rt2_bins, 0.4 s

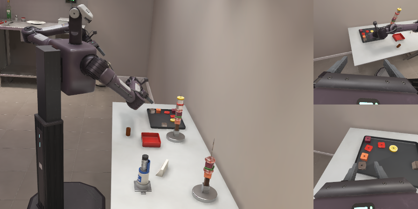R 627 -12 109, 70 -18 -69, -25 -97 0, 51. L 398 311 373, 47 -57 -67, -77 -63 0, 110. Base. Camera -775 -1714 950, 61 70 -37, 78 -62 10

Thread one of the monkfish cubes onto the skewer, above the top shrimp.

0 139 141 113 127 128 133 138 128 128 128 128 128 128 0 128 128 128
